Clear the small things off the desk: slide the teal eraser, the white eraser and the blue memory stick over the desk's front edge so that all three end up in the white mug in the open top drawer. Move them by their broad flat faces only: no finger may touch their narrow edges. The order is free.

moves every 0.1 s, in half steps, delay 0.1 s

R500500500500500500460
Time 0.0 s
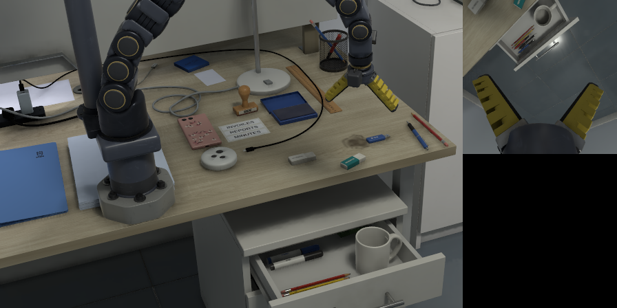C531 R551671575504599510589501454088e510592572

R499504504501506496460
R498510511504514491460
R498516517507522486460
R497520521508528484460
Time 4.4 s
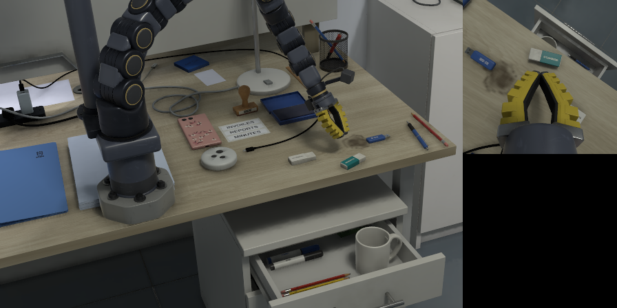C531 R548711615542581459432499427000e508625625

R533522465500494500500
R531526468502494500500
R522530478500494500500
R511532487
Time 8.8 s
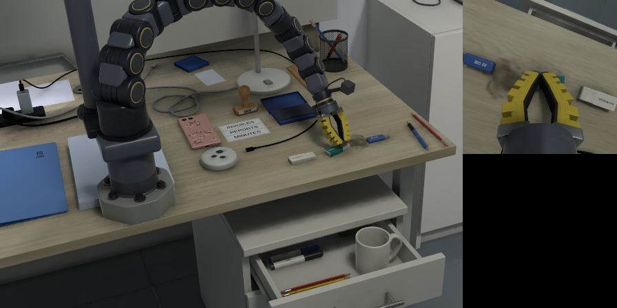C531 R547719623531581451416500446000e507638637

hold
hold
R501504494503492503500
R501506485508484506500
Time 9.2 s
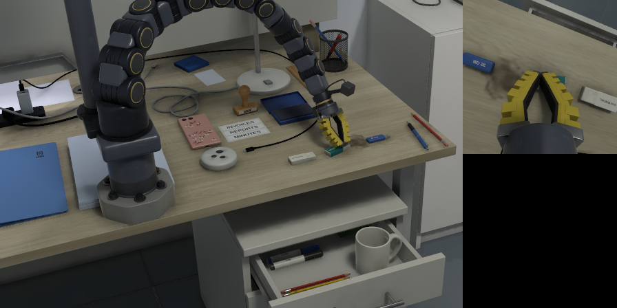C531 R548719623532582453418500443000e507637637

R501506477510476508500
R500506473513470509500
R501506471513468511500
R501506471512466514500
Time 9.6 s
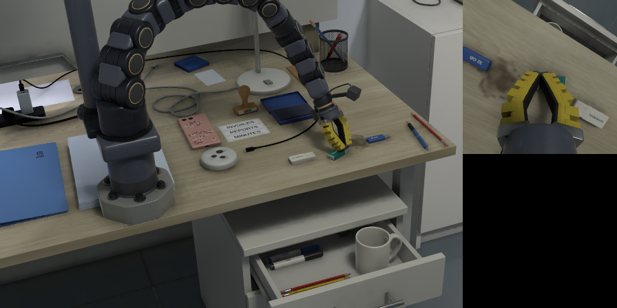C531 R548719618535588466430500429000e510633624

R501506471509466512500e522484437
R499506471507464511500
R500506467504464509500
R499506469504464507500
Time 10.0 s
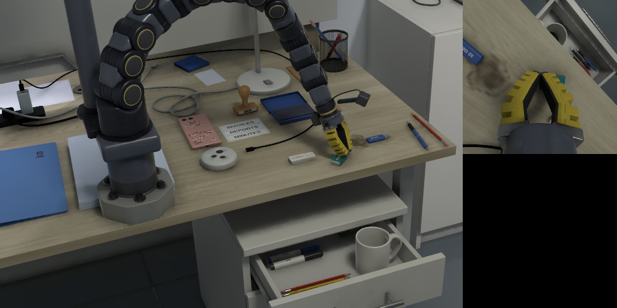C531 R548719613535592480450500413000e514629611

R501506469501464506500
R499506471501462504500
R499506469500462502500
R499506469500464500500
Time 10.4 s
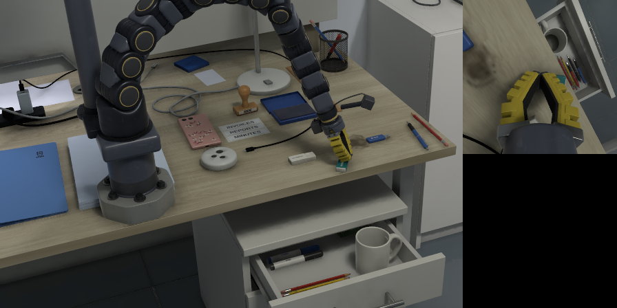C531 R548719607536593491475500403000e515628600

R499506471500472498500
R500506475500482498500
R500506484500490498500
hold
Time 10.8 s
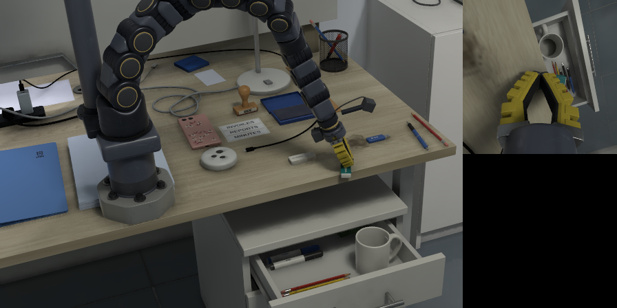C531 R548719602539592496490500401000e514628591

R498506499
hold
R498504500500500502500
R500492498507500502500
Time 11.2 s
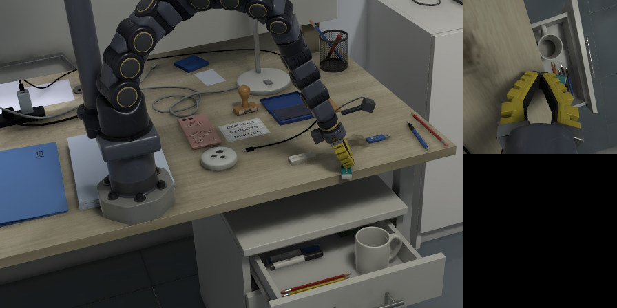C531 R548719602539592496490500400000e514628591

R501478498515498503500
R502468491523496503500
R501470485532494503500
R501478479535494502500
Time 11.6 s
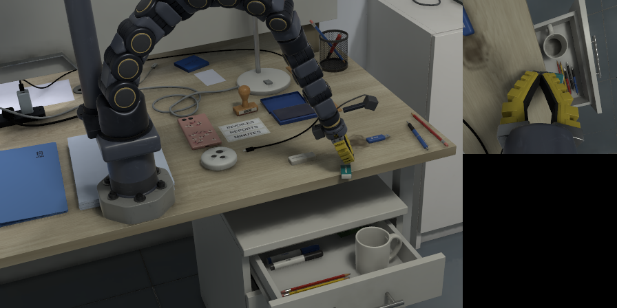C531 R548714601537592512493516402000e514624581

R502484475538494503500
R499490471536494504500
R499494469536494504500
R499494469538494503500
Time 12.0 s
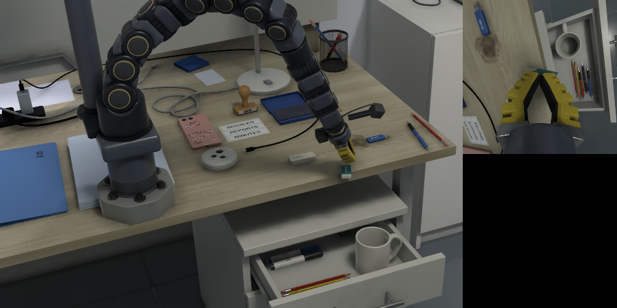C531 R548711594533585541496544410000e514624566

R499496469536494504500
R497500470536494504500
R495502470536494504500
R497502470535496502500
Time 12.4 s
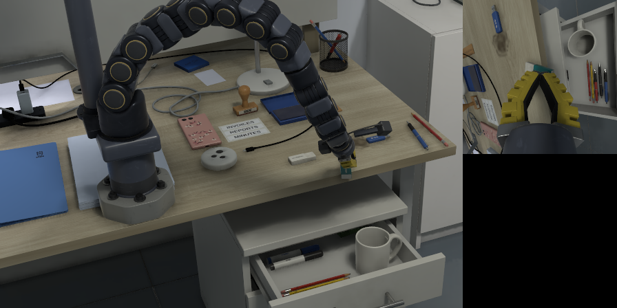C531 R548711588530574560498564423000e514629553

R493504473538494503500
R493506473538494503500
R492510473536494504500
R489516478535494502500
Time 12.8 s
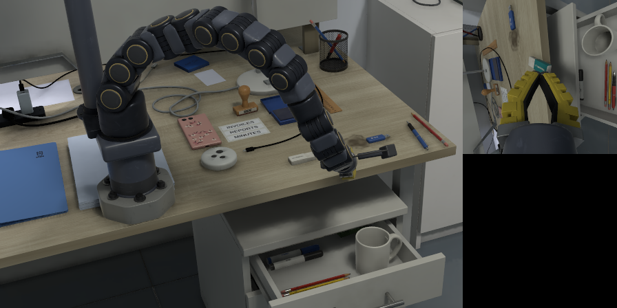C531 R547712583525555579499582443000e514640542

R486520483535494502500
R485522487535494502500
R485524489536494504500
R490526492535496502500
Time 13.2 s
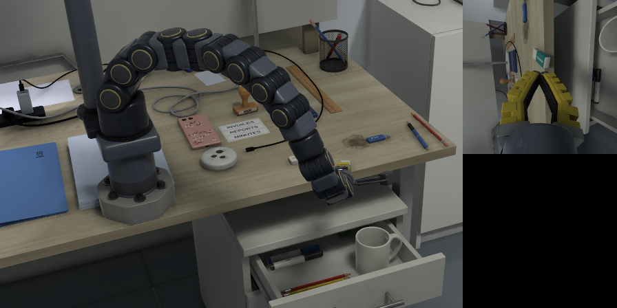C531 R544717579521533592499594466000e514656536

R491528498535496502500
R492528502532494503500
R495526505527494502500
R499516504516498500500
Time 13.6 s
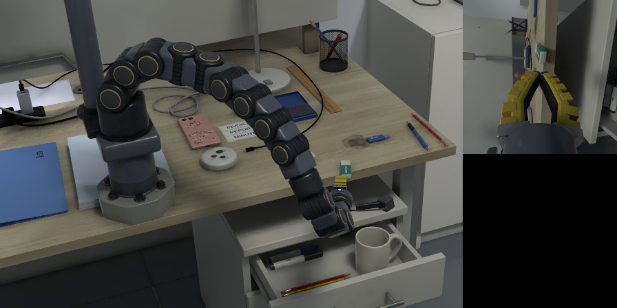C531 R542723579517511598499599489000e513674536

Re498514492
hold
hold
R503502512500500500532
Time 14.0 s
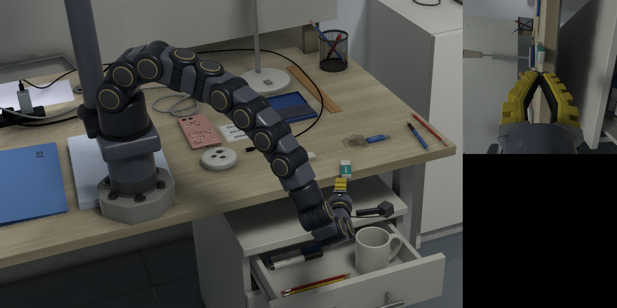C531 R542723579517508598499600492000e513676535

R508502523
R510502533e511498512
R513502536e512498514
R511502536
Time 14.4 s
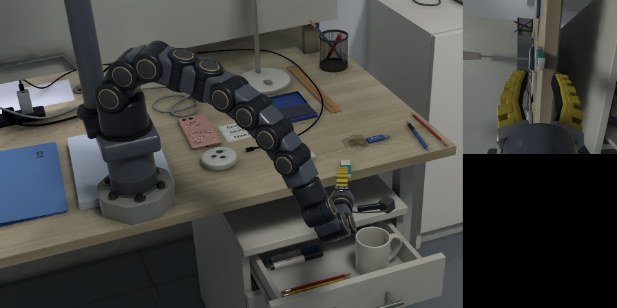C531 R544724586517508598499600492034e515676538

R511502536
R509502529
R507502519
R504500509
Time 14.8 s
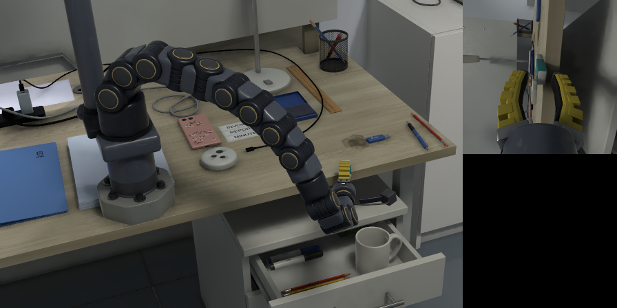C531 R546724592517508598498600492034e517676542

hold
hold
R500500500
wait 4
R498500500
hold
hold
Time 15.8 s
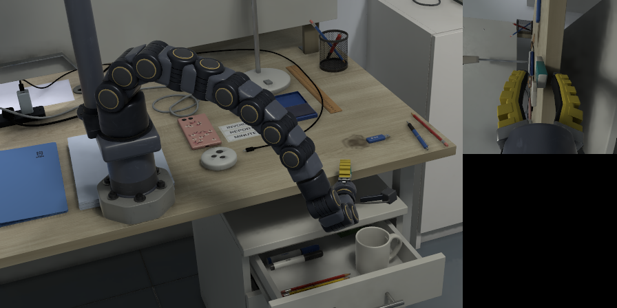C531 R546724592517508598498600492034e517676543

hold
R500500500500500500473
hold
hold
hold
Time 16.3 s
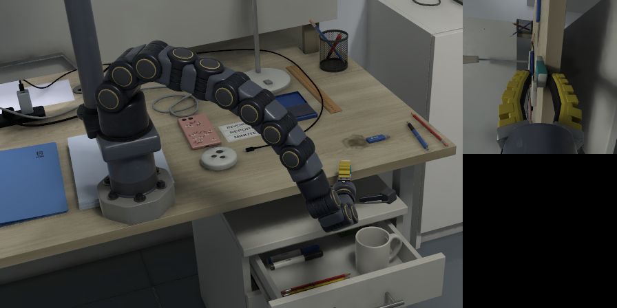C531 R546724592517508598499600492010e517676543

hold
hold
R502498489
R505496470
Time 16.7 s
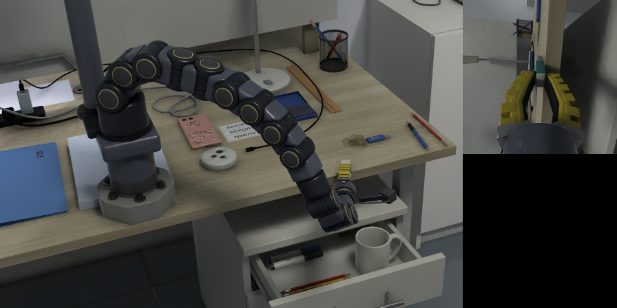C531 R546724592517508598499600492010e517676542

R507496453492500500500
R510496446479502499500
R511500452468502497500
R514506464463500499500
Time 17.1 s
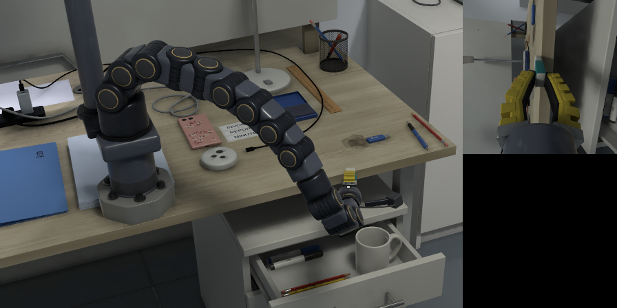C531 R548723581518521596500598478010e516670537

R514514480463500499500
R515524492463500499500
R516526500462500497500
R516526506460498497500
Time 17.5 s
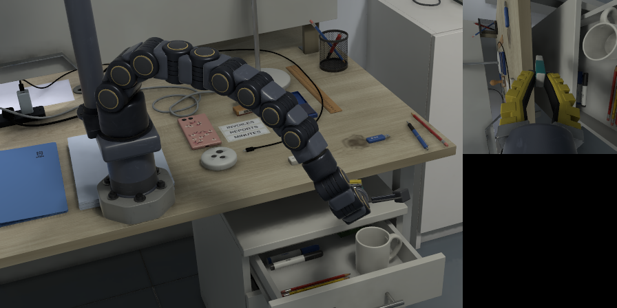C531 R551728578518547586501588452010e519662540

R515526511461498499500
R515524511463498499500
R515524511463498499500
R513526513463498499500
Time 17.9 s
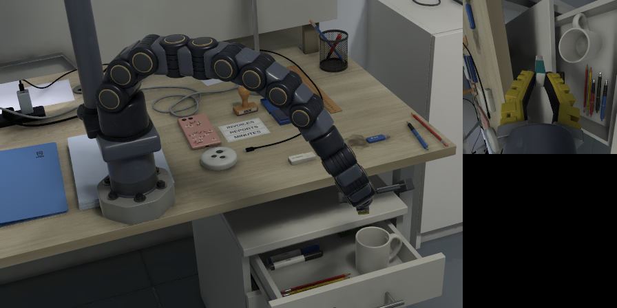C531 R554733581517569570503571430010e523656549

R513526513461498499500
R512526516461498499500
R512526516463498499500
R510528514461498501500
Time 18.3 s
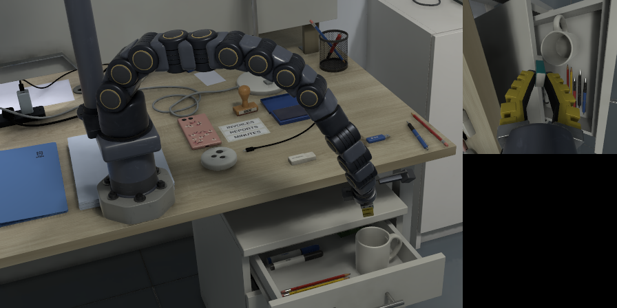C531 R557739584516586549505548413010e526653561

R505528513465498500500
R503526512471496501500
R502520508482498500500
R501510506492500500500
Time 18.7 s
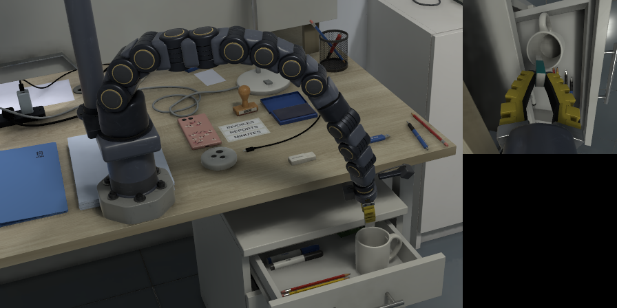C531 R558745586515594530506529405010e528654571

hold
hold
hold
R507524504
R513550509
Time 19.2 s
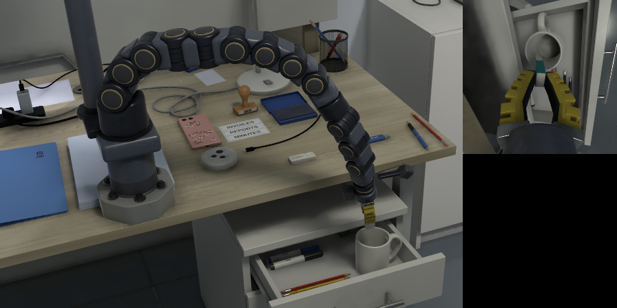C531 R558745586515595529506528404010e529656572

R512564516
R509568519
R509560519
R508548515
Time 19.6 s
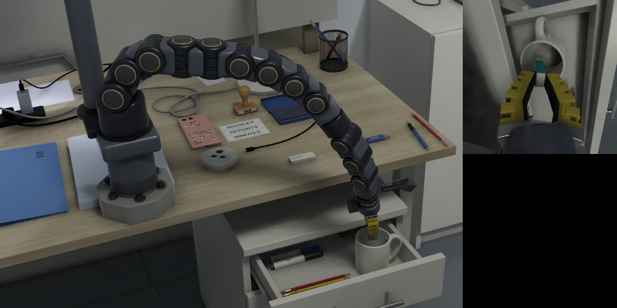C531 R560759590515595529506528404010e529671575

R505536511
R506522507
R501512504
hold
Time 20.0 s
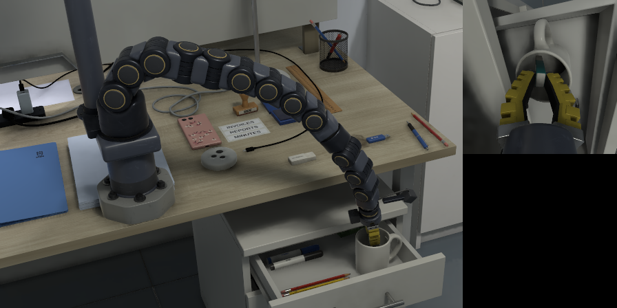C531 R562766592515595529506528404010e528677577

R500500500
hold
R500500500500500500508
hold
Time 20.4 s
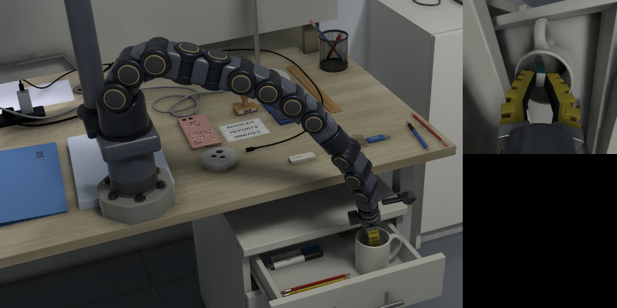C531 R562766592515595529506528404010e528677577

hold
hold
R500496498
R498480492
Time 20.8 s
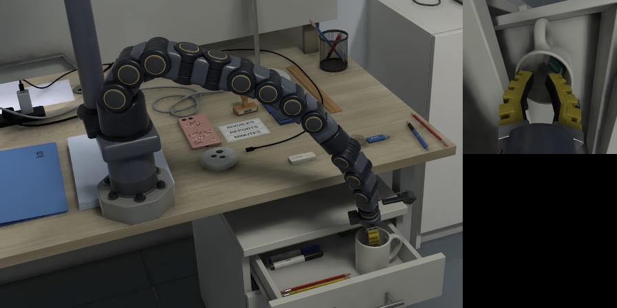C531 R562765592515595529506528404017e528677577

R495458487
R488432482
R487410479500502500500
R483404481500510498500
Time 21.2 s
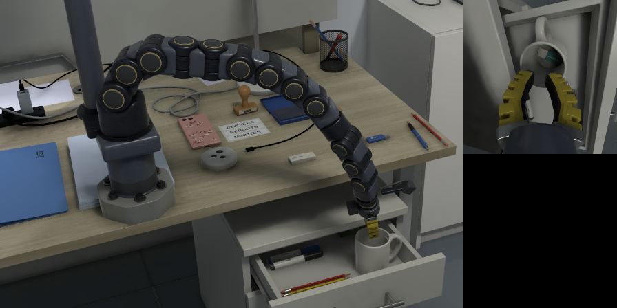C531 R560752588516595529505528404017e529661574

R483404488499520494500
R482408492497528495500
R483414496496534493500
R480416501496536493500e472412519
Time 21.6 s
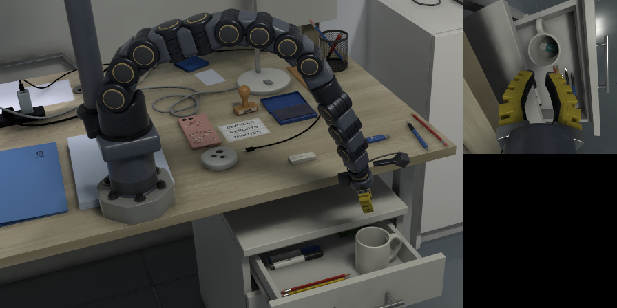C531 R556732586525594523488526404017e525640574

R478416503497536495500e467414516
R474418504497536497500e462416513
R470422513497536497500
R461434528494536499500
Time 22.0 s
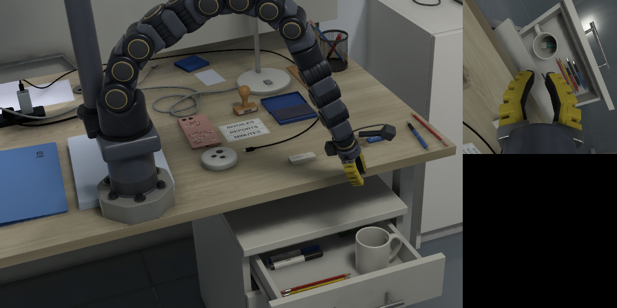C531 R550715587534593513465525410017e517622576

R451452545492536502500
R449470555492536502500
R447484564491536504500
R450494565489536505500
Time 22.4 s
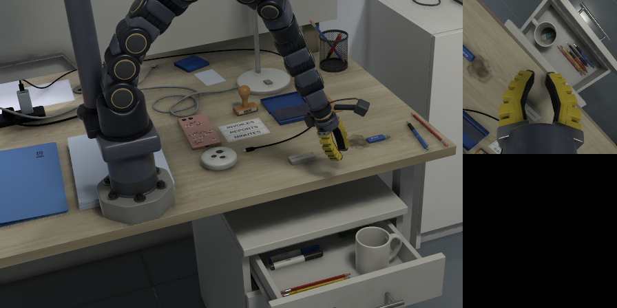C531 R540707598534594498442520421017e509616582

R450500565487534505500
R454502565485534506500e488504587
R455502562485534506500e487504593
R457504560485532506500
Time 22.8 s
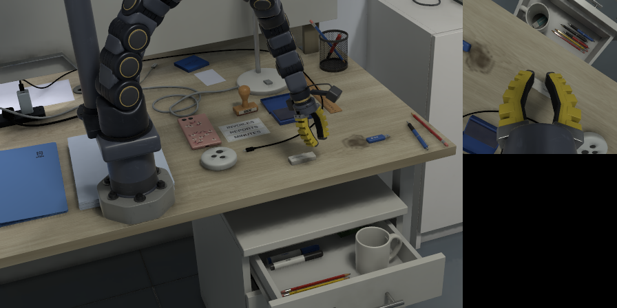C531 R530707612527594481423509437017e506617600

R458502557485530506500
R465502550484526504500
R472502538488520503500
R485502522494512501500
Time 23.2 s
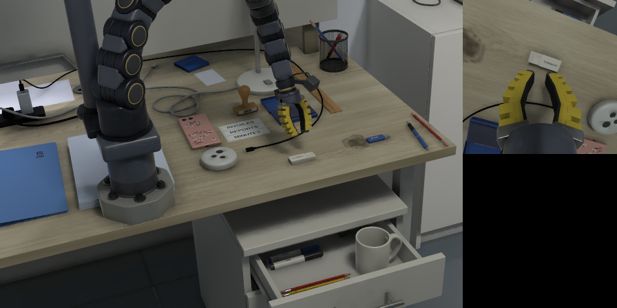C531 R522708622519592466412501452017e502619616

hold
R500500500498500500500
R501500498
R501502496500500500483
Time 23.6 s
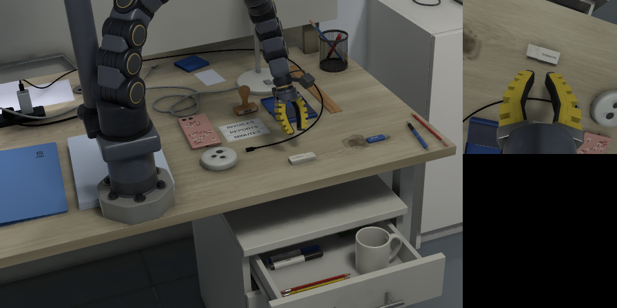C531 R521708623518592465412500453017e501620618

R511512485
R518522473
R521530466
R521532466
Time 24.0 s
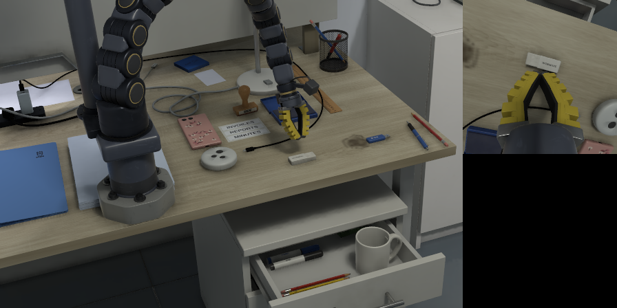C531 R524712618518592465411500454000e504623615

R515534478
R508532490
R501526496
R500518500
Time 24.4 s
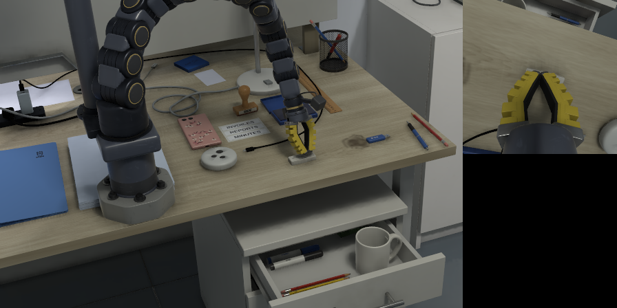C531 R526719615518592465411500454000e506628615

R500510502
hold
hold
R503506497502490501500
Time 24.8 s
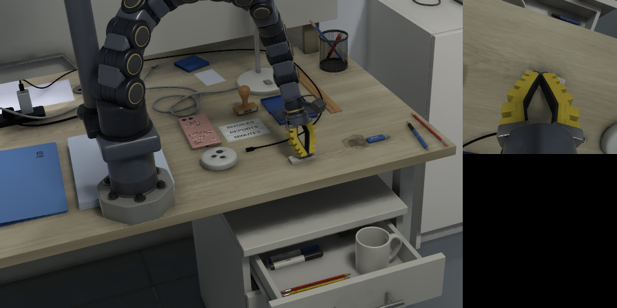C531 R526719615518592465411500454000e506629615

R509506494505480503500
R516506490505474505500
R520506487507468504500
R519506485507464504500
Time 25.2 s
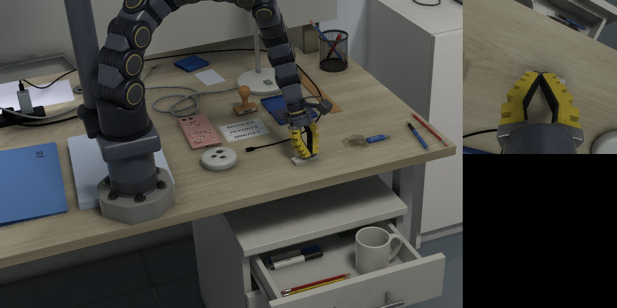C531 R529719613522594472421500438000e508628609

R517506486505464505500
R517506486503462505500e515496478
R519506483503462505500
R519506485503462503500
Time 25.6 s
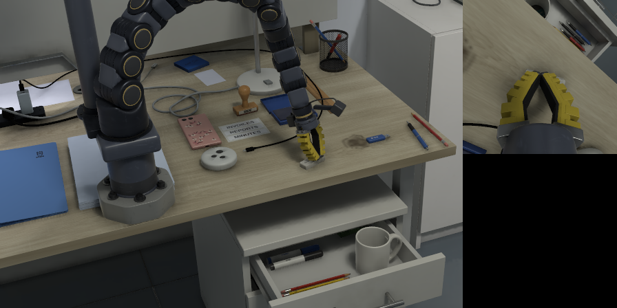C531 R533719611524595482441500420000e510626604

R521506485500462502500
R519506485500462502500
R519506485500464500500
R517506486500462498500
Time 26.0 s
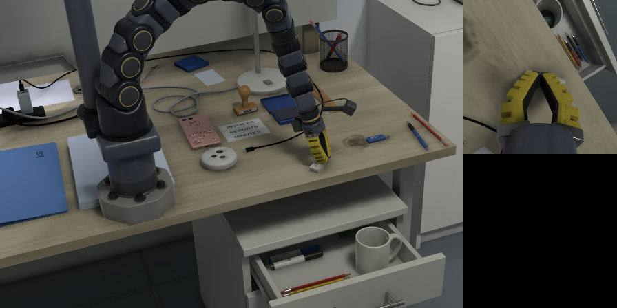C531 R537719608527596490464500407000e512626599

R517506486500462498500
R517506484497462497500
R515506486499464494500
R513506487499464494500
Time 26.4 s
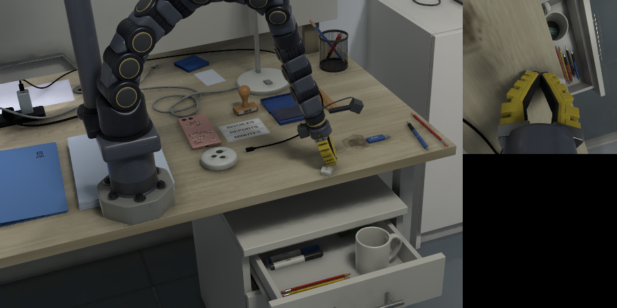C531 R540719605532595497491500400000e513626594

R515506484499464494500
R516504482498472492500
R514504482500482492500
R510506489
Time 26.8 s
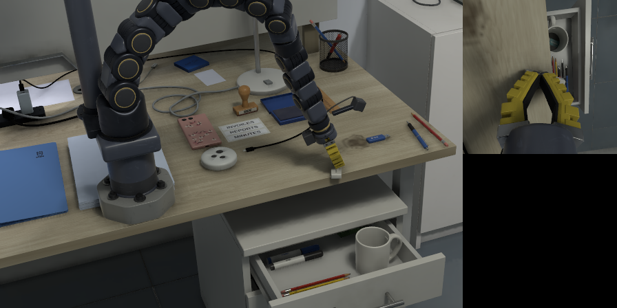C531 R544719602537593504511500401000e513627586

hold
hold
R500490500507500502500
R500478498514498505500
